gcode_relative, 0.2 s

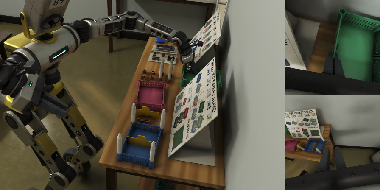R 456 -367 406, 63 43 -64, 56 -83 0, 15. L 567 538 79, 52 16 -84, 29 -96 0, 3. Base. Camera 909 -804 920, -35 72 -60, 88 47 4

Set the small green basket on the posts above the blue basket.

T2 G91 G1 X-3.2 Y0.7 Z29.9 A0.0 B0.0 C0.0 S0.0
